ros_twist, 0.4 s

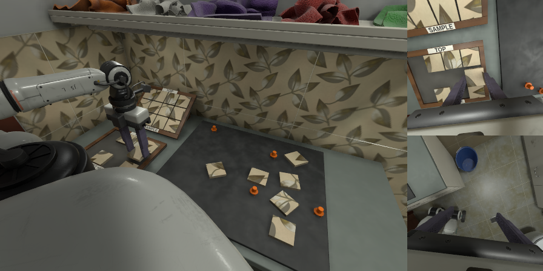R 419 -336 220, 0 0 -100, 0 -100 0, 128. L 190 581 51, 0 -1 -100, 50 -86 0, 55. Base. Head 56 38. Camera 118 72 476, 44 65 -62, 83 -56 0

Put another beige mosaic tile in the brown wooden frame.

right_twist: {linear: {x: 0.000, y: 0.000, z: 0.000}, angular: {x: 0.00, y: 0.00, z: 0.00}}
right_gripper: {position: 0.128}
left_twist: {linear: {x: -0.003, y: 0.009, z: -0.010}, angular: {x: 0.00, y: -0.01, z: 0.01}}
left_gripper: {position: 0.047}
cmd_vel: {linear: {x: 0.000, y: 0.000}, angular: {z: 0.000}}
head: {pan: 0.00, tilt: 0.00}
